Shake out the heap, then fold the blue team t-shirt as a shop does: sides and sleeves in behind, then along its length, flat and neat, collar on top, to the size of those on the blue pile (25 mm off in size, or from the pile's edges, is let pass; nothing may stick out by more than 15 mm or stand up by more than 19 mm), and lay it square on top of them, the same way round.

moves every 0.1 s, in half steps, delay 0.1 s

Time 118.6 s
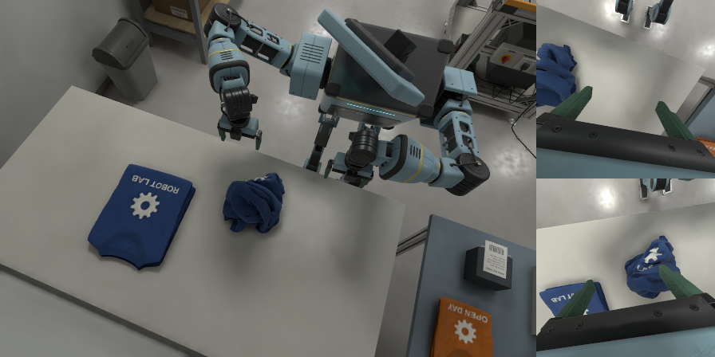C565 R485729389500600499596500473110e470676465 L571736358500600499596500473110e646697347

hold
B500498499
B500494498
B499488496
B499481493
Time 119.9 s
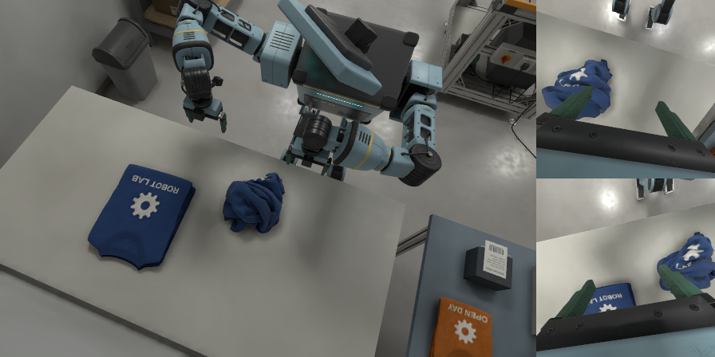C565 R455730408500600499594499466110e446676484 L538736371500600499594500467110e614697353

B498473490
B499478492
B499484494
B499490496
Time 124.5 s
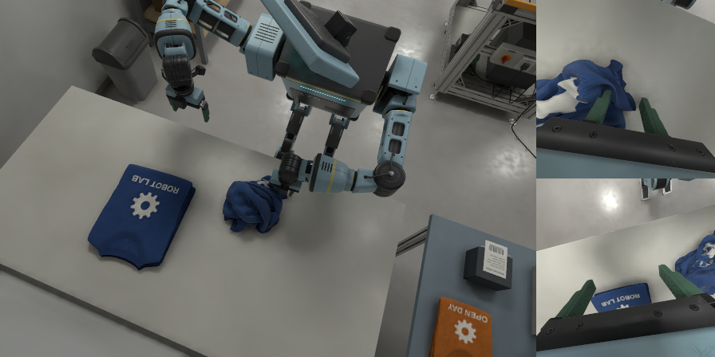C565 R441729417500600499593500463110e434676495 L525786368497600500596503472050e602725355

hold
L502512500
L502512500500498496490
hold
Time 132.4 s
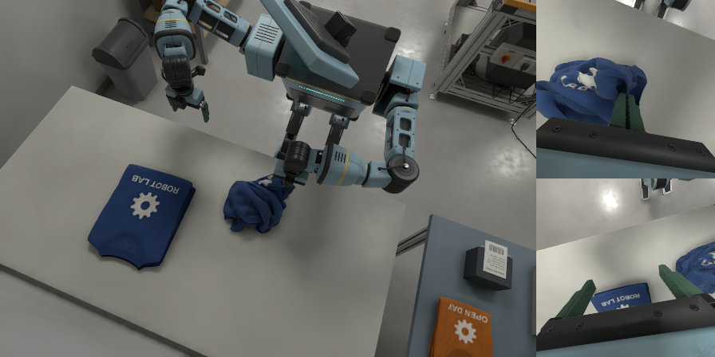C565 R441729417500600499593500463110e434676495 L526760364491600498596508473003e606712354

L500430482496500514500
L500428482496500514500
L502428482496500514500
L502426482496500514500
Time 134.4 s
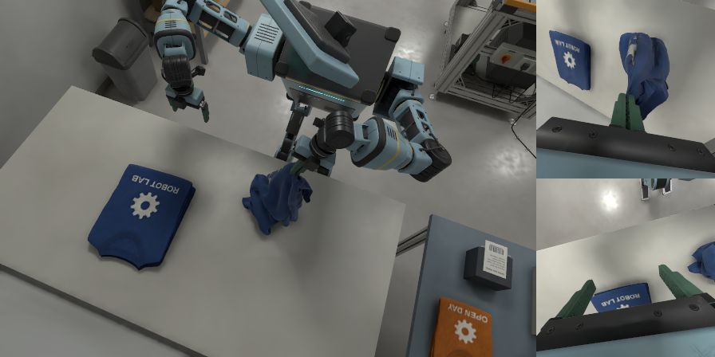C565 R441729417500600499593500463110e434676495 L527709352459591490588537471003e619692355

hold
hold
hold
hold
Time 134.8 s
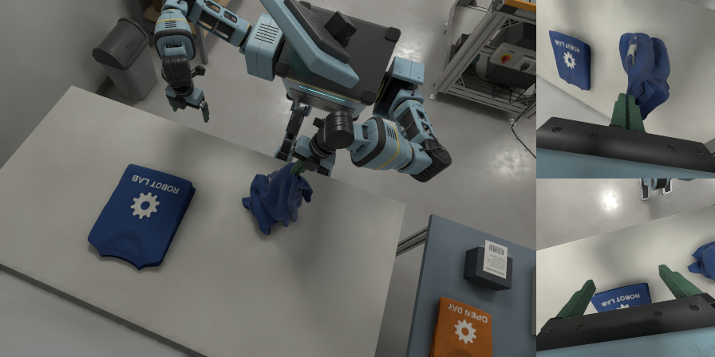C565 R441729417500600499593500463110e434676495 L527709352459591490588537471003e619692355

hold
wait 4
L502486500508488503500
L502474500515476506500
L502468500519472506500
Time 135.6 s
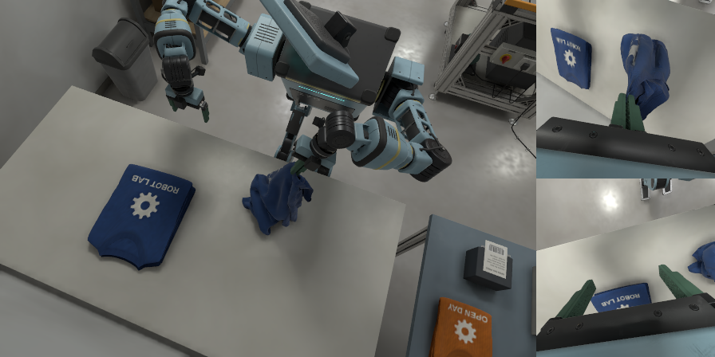C565 R441730417500600499593500463110e434676495 L527707352458590491589539478003e619692355

L502470500519472506500
L502468500517472506500
L502468500517472506500
L502470500519472506500
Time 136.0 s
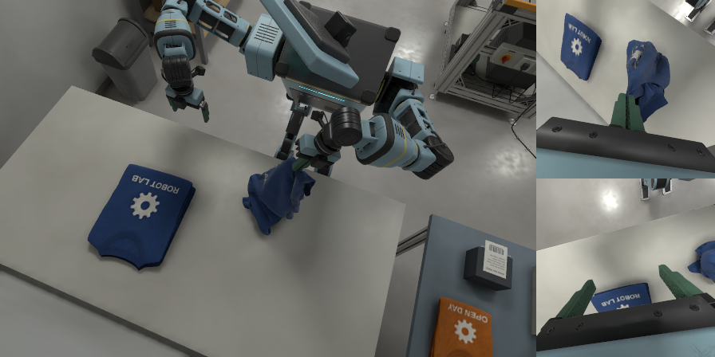C565 R441729417500600499593500463110e434676495 L527701352455589494589545502003e619690356

L502470500519472506500
L502470500519472506500
L502470500517474506500
L502470500517474506500
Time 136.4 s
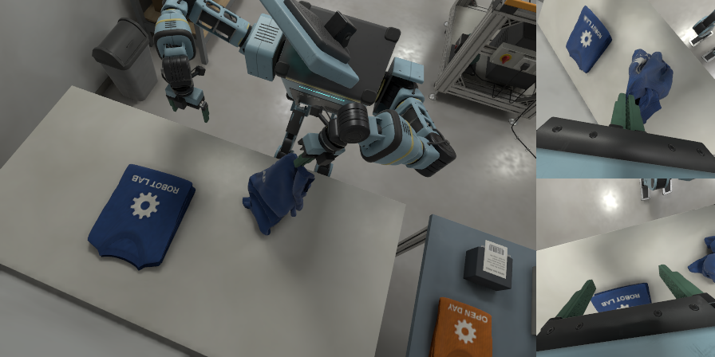C565 R441729417500600499593500463110e434676495 L528694352452588497584547527003e619687357

L502468498519472506500
L502468498519472506500
L502470500517472506500
L502470500517472506500
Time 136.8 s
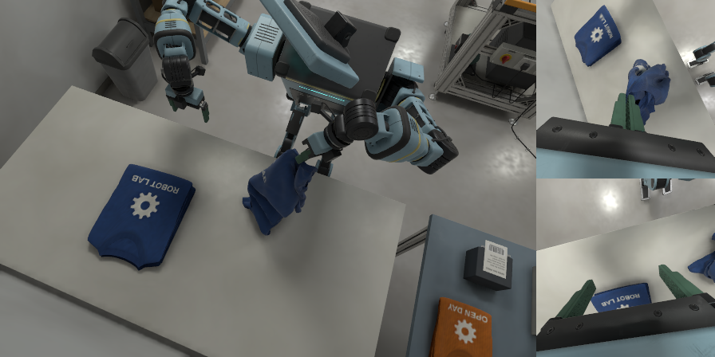C565 R441729417500600499593500463110e434676495 L528688352448586499574545550003e620685358

L502468498519472506500e509478509
L502468498519472506500e507480509
L502470498517472506500
L502470500517472506500
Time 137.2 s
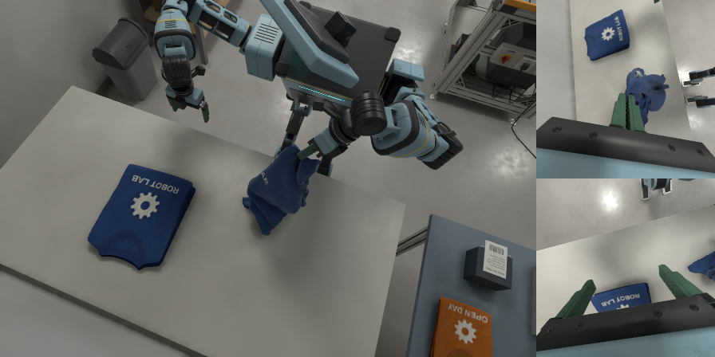C565 R441730417500600499593500463110e434676495 L529681352445583499559540570003e621681359

L502468500517472506500
L502468498519472506500
L502468498519472506500
L502470498517474506500
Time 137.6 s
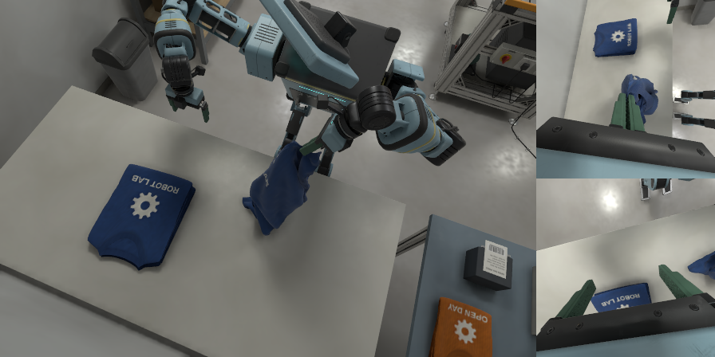C565 R441729417500600499593500463110e434676495 L529674351441581499541531586003e621678361

L502470498517474506500
L502470498519472506500
L502470498519472506500
L502468498517472508500
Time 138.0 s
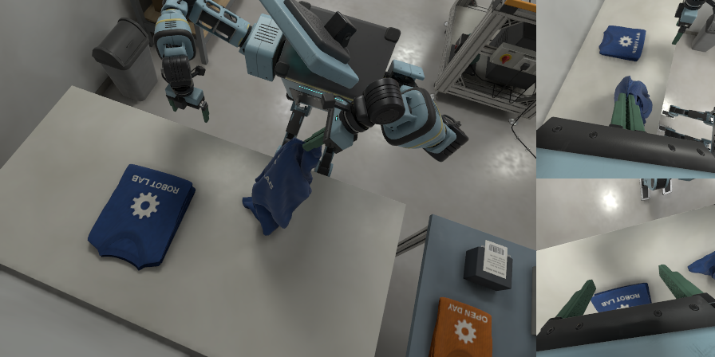C565 R441729417500600499593500463110e434676495 L530668351438578498521520596003e622675362

L502470498515474506500
L502482498510484503500
L500494500504494502500
hold
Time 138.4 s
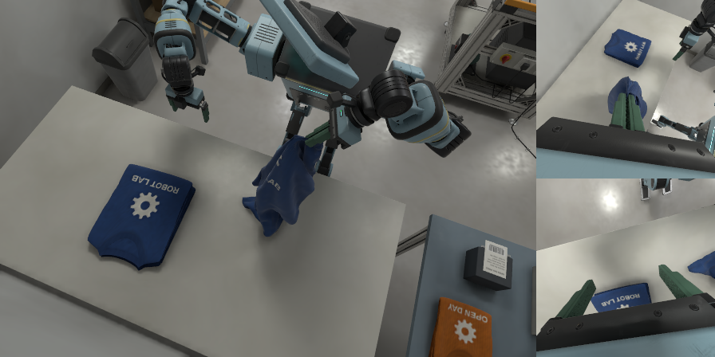C565 R441729417500600499593500463110e434676495 L530663351436577495506511599003e622672364

hold
L500498500
hold
hold
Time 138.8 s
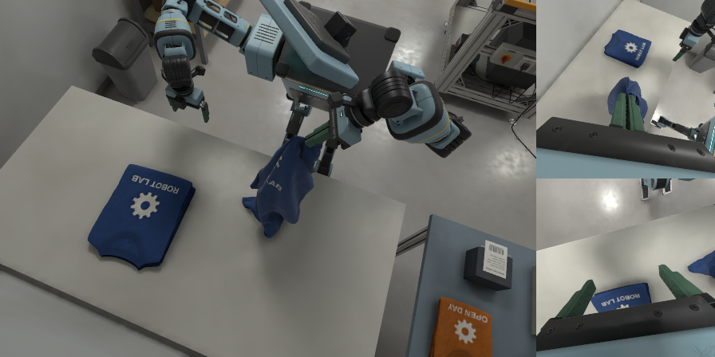C565 R441729417500600499593500463110e434676495 L530663351435576495506511599003e622672364

hold
hold
hold
hold
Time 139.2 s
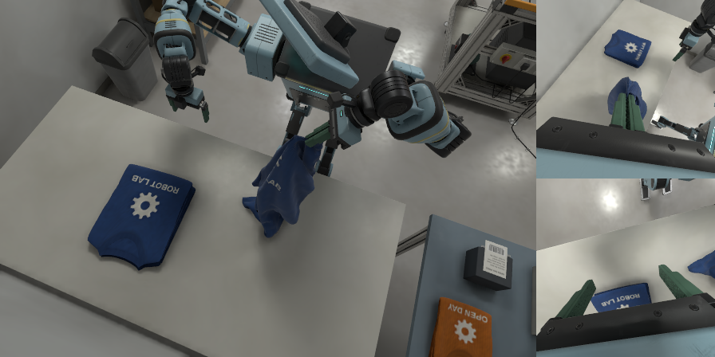C565 R441729417500600499593500463110e434676495 L530663351435576495506511599003e622672364

hold
hold
hold
hold
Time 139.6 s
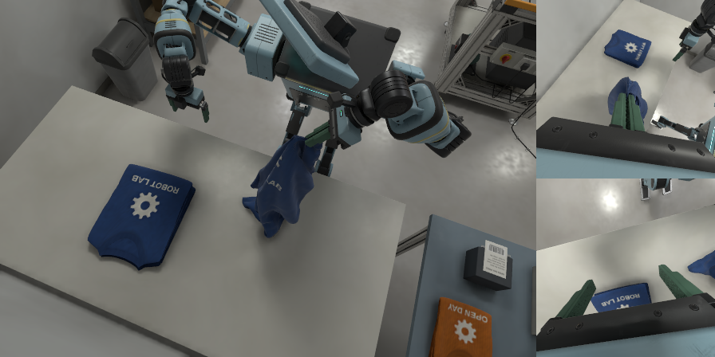C565 R441729417500600499593500463110e434676495 L530663351435576495506511599003e622672364

hold
hold
hold
hold
hold
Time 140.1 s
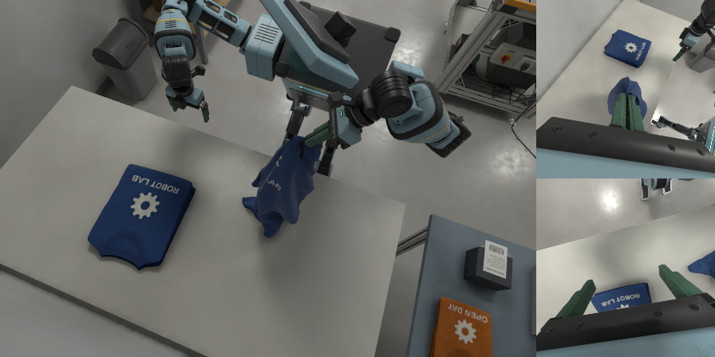C565 R441729417500600499593500463110e434676495 L530663351435576495506511599003e622672364

R498502498498498500500
R497504492496494501500
R496508483492488503500
R495512475487482504500e498502500
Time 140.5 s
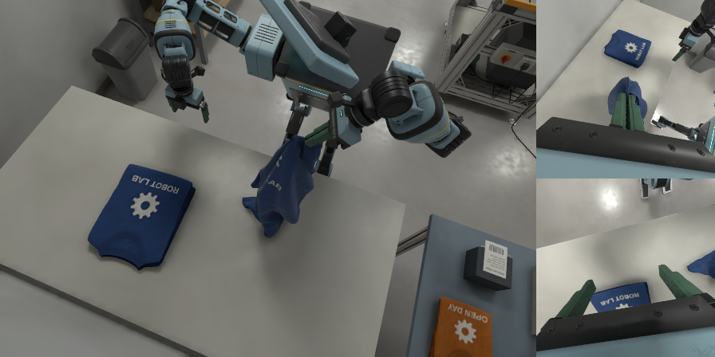C565 R441730416500600497594499465110e434677495 L530663351435576495506511599003e622672364

R492514469483478508500e498502500
R491514461481472510500e498504500
R491516455476466511500e496510500
R492516447474460515500e494512499
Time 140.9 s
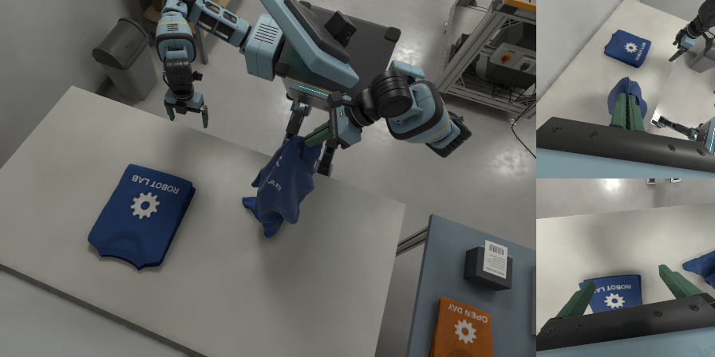C565 R439733410496599486598501481110e433677494 L530663351435576495506511599003e622672364

R495514443472454519500e492514501
R498510437467448522500e492516501
R504506436465444526500e494514503
R510502435464440530500e494516501
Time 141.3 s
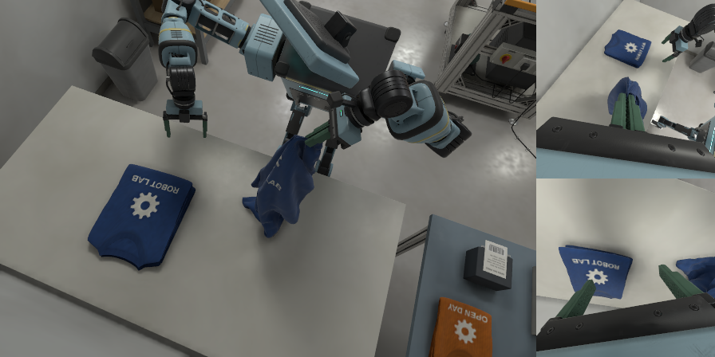C565 R438736397492592463598514513110e432680494 L530663351435576495506511599003e622672364

R518496434462436534500e492518501
R528488437459432537500e492520501
R538480440459432541500e491518505
R543472445454432545500e494518503
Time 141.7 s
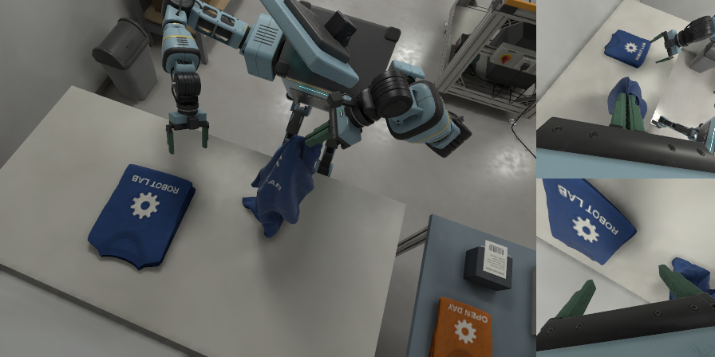C565 R442735383495576435576546547110e430683494 L530663351435576495506511599003e622672364

R548456452450432550500e495516505
R552436458445434556500e495516505
R551420466442438561500e497510506
R551408476440442565500
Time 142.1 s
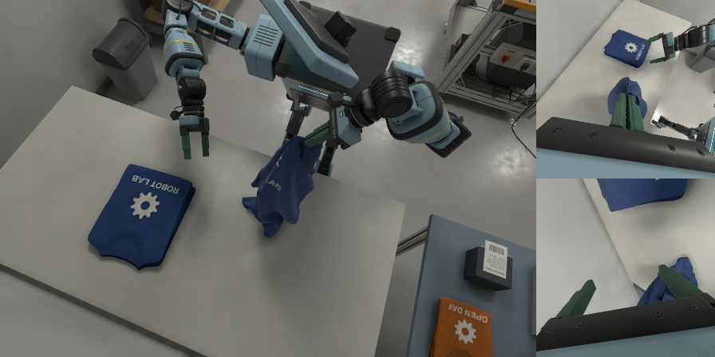C565 R452725373510548413524584549110e429686495 L530663351435576495506511599003e622672364

R554400488437446567500
R556402501435448569500
R559412515437450569500
R559426527439454567500
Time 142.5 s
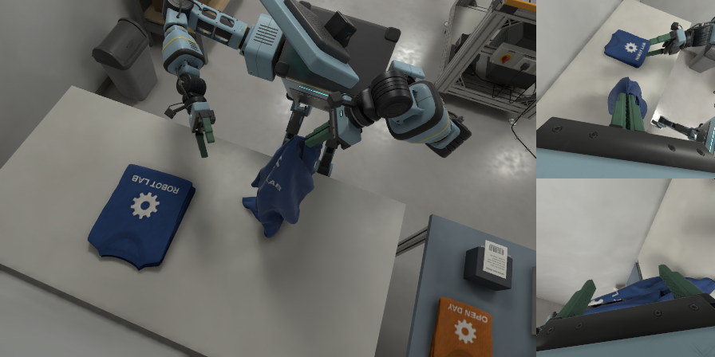C565 R464705370532516406464593503110e429686496 L530663351435576495506511599003e622672364

R558442535444458564500
R555456541448460560500e503496506
R551470543455462555500
R545482542460466547500
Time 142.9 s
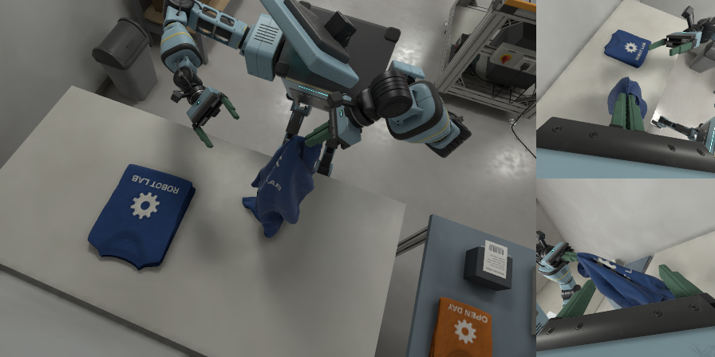C565 R476692377557500418433557452110e430686498 L530663351435576495506511599003e622672364

R537490541465470542500
R530498538469474537500
R522502533476478529500e504492502
R517502524481484522500e504492502
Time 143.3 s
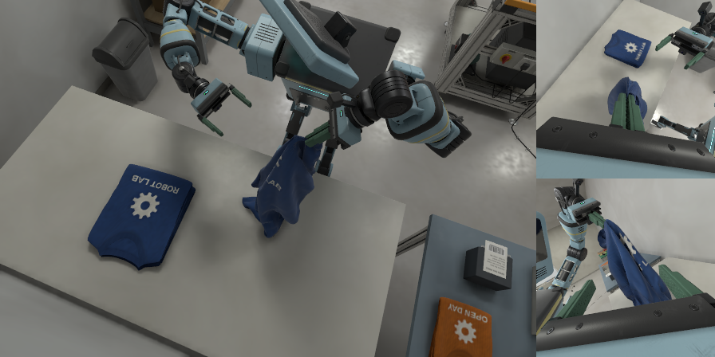C565 R485689386574501433434517427110e430686499 L530663351435576495506511599003e622672364

R512502518486488516500e502496500
R507504511493492511500 L500500500
R503502506
hold
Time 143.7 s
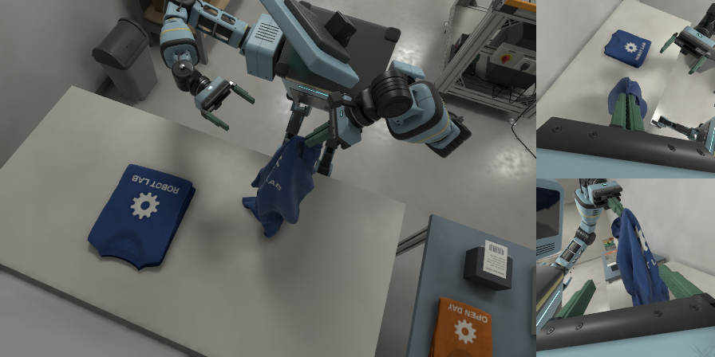C565 R487690390580505440440500420110e431685499 L530663351435576495506511599003e622672364

hold
hold
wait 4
L500482498507494505500
L500464498513488508500
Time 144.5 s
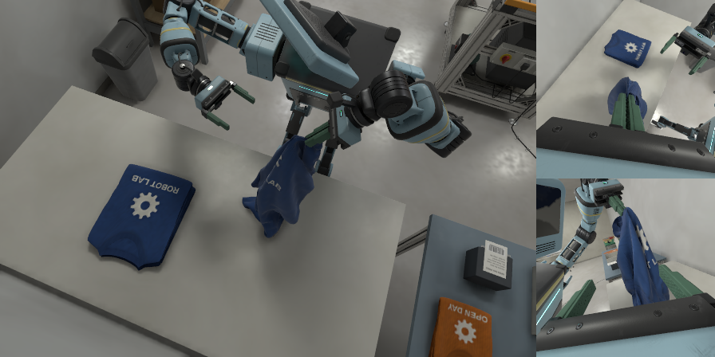C565 R487690390580505441440500420110e431685499 L530663351435576495506511599003e622672364

L500456498515486510500
L500458498513486510500
L500458496513486510500
L500456496515486510500
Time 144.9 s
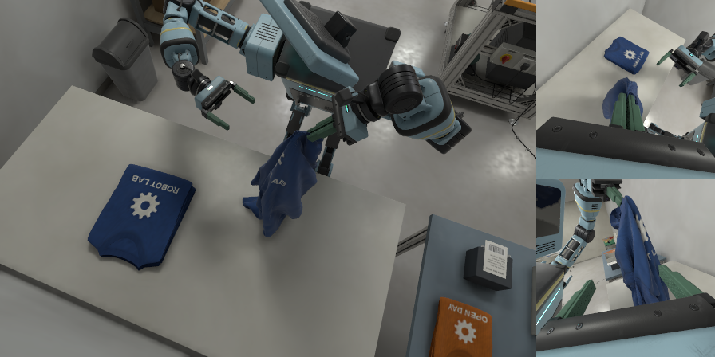C565 R487690390580505441440500420110e431685499 L530655350431572496496501600003e621669366

L500456496515486510500
L500456496513486510500
L500458496513486510500
L500458496515486512500
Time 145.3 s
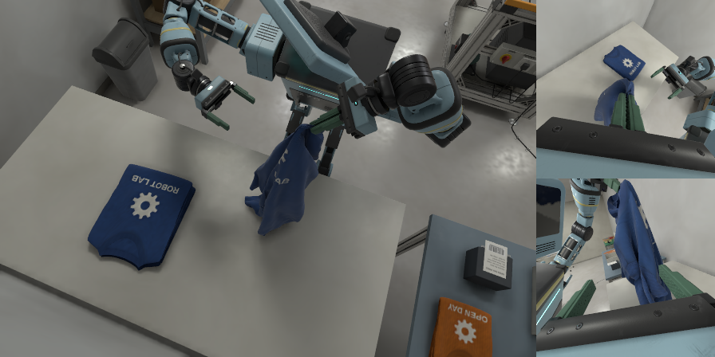C565 R488690390580505441440500420110e431685499 L530646349427568497486490599003e619666368

L500458496515486512500
L500458496515486510500
L500456496513486510500
L500458496513486510500
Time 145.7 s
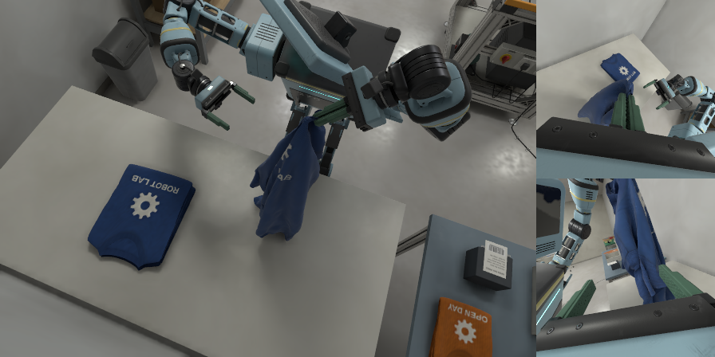C565 R488690390580505441440500420110e431685499 L530637349422563496477477595003e617662371

L500458496513486510500
L500460496513488510500
L500474496509492507500
hold
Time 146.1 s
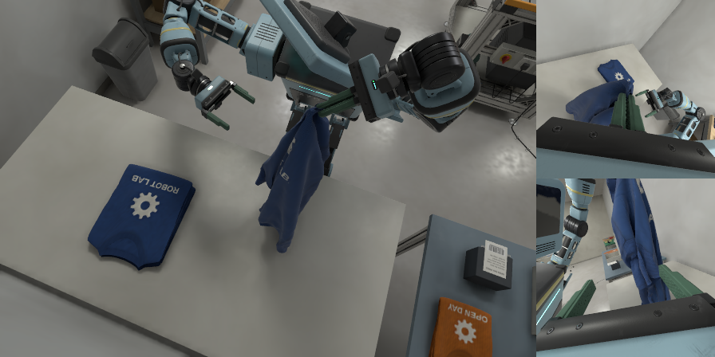C565 R488690390580505441440500420110e431685499 L531628348418558494470466589003e614658375

hold
hold
L500500500
hold
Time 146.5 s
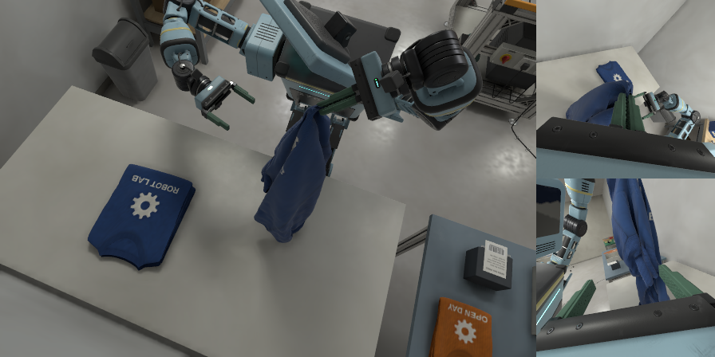C565 R488690390580505441440500420110e431685499 L531627348418557494469465588003e614658376

hold
hold
hold
hold
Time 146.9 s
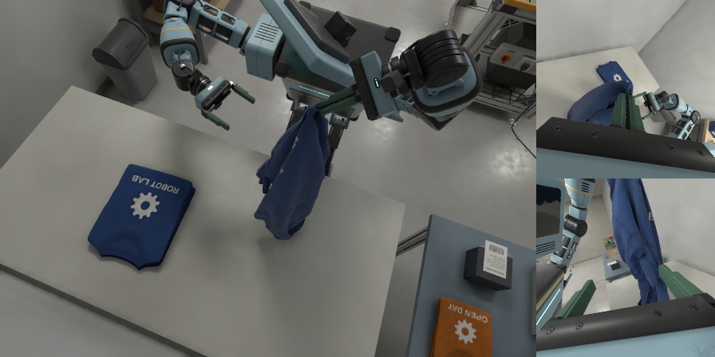C565 R487690390580505441440500420110e431685499 L530627348418557494469465588003e614658376

hold
hold
hold
hold
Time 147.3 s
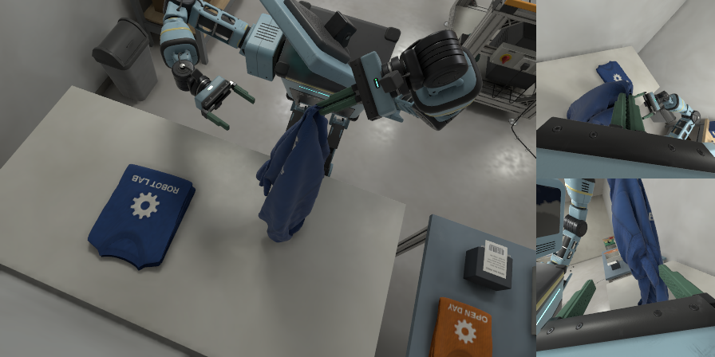C565 R487690390580505441440500420110e431685499 L530627348418557494469465588003e614658376

hold
hold
hold
hold
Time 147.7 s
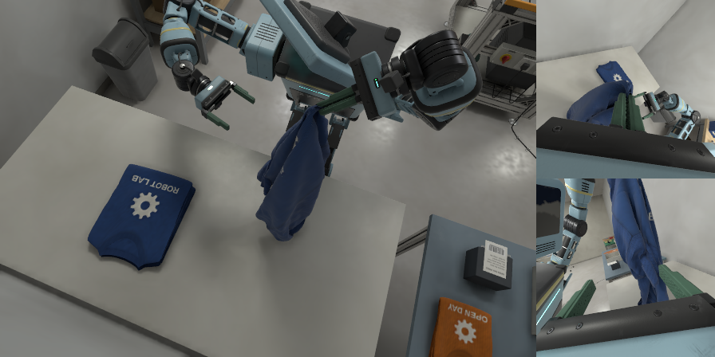C565 R487690390580505441440500420110e431685499 L530627348418557494469465588003e614658376

hold
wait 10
R524482485498500498493
R548462470496500498485
R559456465498500498500
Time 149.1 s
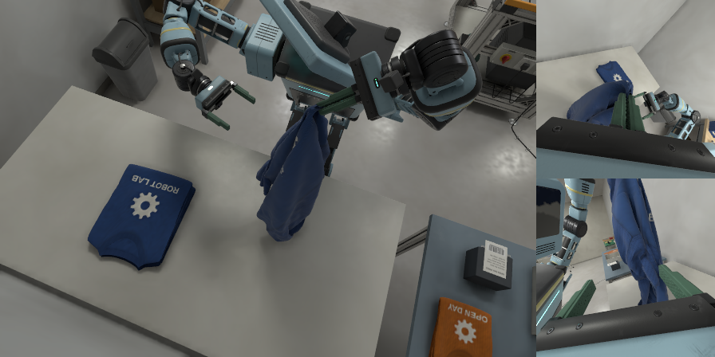C565 R489688389580504440440500420106e431684498 L530627348418557494469465588003e614658376

R559456465499500496493
R558456467497500496500
R552460468497500496500
R533474480
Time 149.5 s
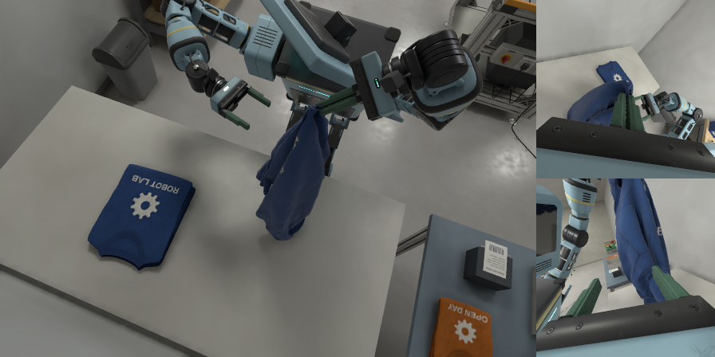C565 R502679382581501441441500419088e433676487 L531627348418557494469465588003e614658376

hold
hold
hold
hold
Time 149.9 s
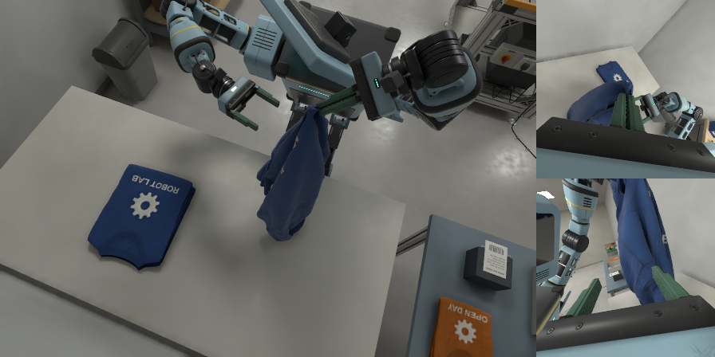C565 R507676379581500441441500419088e434674484 L531627348418557494469465588003e614658376

hold
hold
hold
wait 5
R513506473500500500503
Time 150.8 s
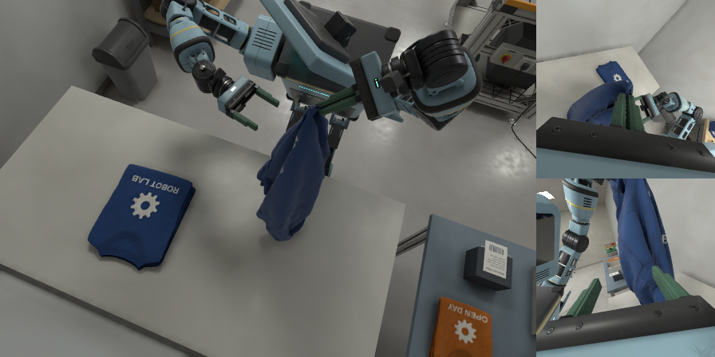C565 R506676379581500441441500419088e434674484 L531627348418557494469465588003e614658376

R527512447500500500506
R532516433
R532514435e515492427
R537508448
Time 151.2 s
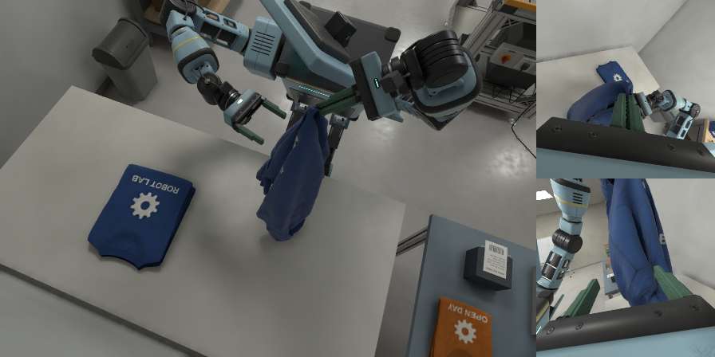C565 R512678368581500441441501419094e435673473 L531627347418557494469465588003e614658376

R543502463
R544500467
R542500471
R526500481
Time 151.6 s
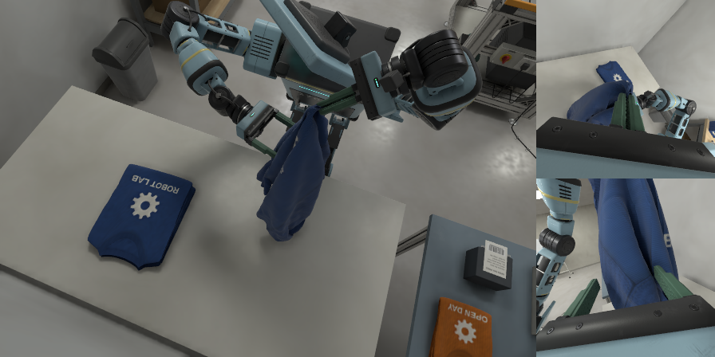C565 R521679359581500441441501419094e438672460 L531627348418557494469465588003e614658376

hold
hold
hold
hold
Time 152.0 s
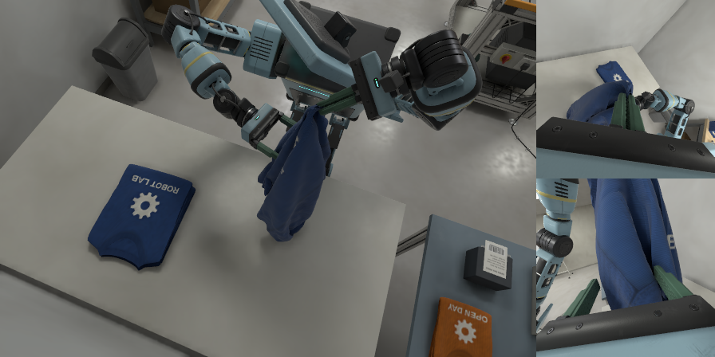C565 R523679358581500441441501419094e439672457 L530627348418557494469465588003e614658376

R500500500500500502500
hold
hold
hold
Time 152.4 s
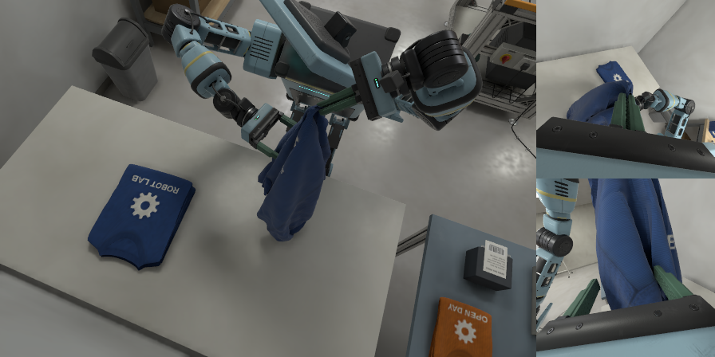C565 R523679358581500441441500419094e440672457 L531627348418557494469465588003e614658376

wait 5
R502500496500500500486
R505500493500500500472
R507500493
R507500495
R504500497
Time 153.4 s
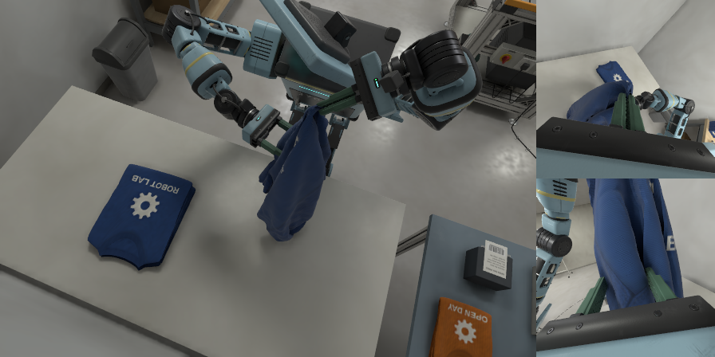C565 R524679357581500441441500419066e440672456 L531627348418557494469465588003e614658376

hold
hold
R500500500500500500490
R500500500500500500490
